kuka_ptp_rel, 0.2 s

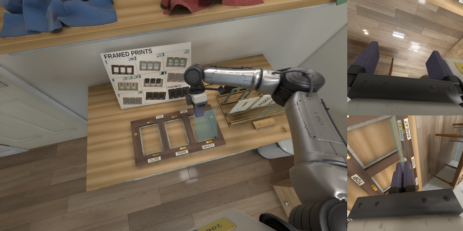R joints 73 43 -90 98 110 -102 -25, 415 -214 976, -64 3 -77, -76 13 63, 1. L joints 35 131 -11 139 134 -84 29, 220 380 1282, 0 0 -100, 0 -100 0, 94. Torso joints 476. Base. Head -20 66. Camera 216 -20 1522, 38 -14 -91, -34 -94 0

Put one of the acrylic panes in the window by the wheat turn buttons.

R: PTP_REL {A1 -0.54, A2 -0.84, A3 -0.36, A4 -0.96, A5 -0.46, A6 0.05, A7 -0.15}
R: GRIP(0.1)
L: PTP_REL {A1 0.03, A2 0.00, A3 -0.05, A4 -0.07, A5 -0.04, A6 -0.06, A7 -0.07}
